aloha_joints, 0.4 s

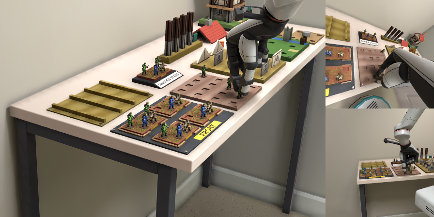R joints -18 5 136 -67 49 103, 487 18 38, -3 3 -100, 56 -83 -4, 0, tips 21 53 177, 23 81 179, 8 62 105, -14 57 94, -30 55 85. Torso joints 464. Camera 427 1264 501, 18 -90 -40, -98 -22 5
[-0.309, 0.094, 2.375, -1.178, 0.859, 1.804, 0.00, 0.021, 0.053, 0.177, 0.023, 0.081, 0.179, 0.008, 0.062, 0.105, -0.014, 0.057, 0.094, -0.030, 0.055, 0.085, 0.464]

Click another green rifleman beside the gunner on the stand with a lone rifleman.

[-0.309, 0.080, 2.374, -1.169, 0.868, 1.786, 0.00, 0.022, 0.057, 0.175, 0.024, 0.077, 0.177, 0.009, 0.062, 0.100, -0.014, 0.057, 0.088, -0.030, 0.056, 0.079, 0.464]
